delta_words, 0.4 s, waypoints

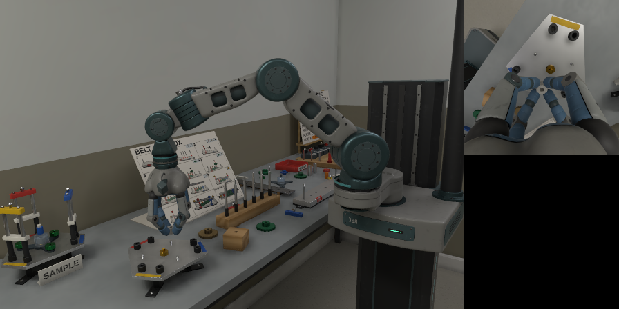R -169 371 858, 1 100 1, -76 0 65, 16, tips 0 -17 157, 18 0 157, 0 18 157, -17 0 157. Base. Camera 492, -1 22 98, 100 4 0

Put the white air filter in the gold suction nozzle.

R left 20 down 20 near 22 ccw 1 close 14t500509496i486500493m500486493r515500492 B500500500
